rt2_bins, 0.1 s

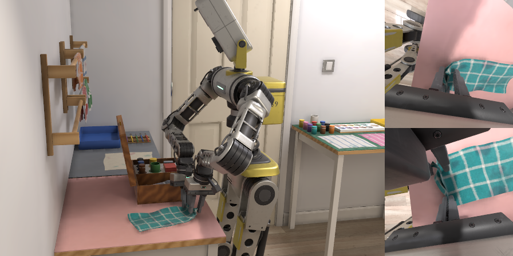R 258 75 21, 3 27 -96, 98 17 8, 2. L 238 148 33, 16 -13 -98, 98 17 14, 23. Base. Camera 572 1535 716, -22 -94 -25, -98 22 2

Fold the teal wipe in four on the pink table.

0 128 128 128 129 128 128 255 128 128 131 127 130 128 165 128 128 128
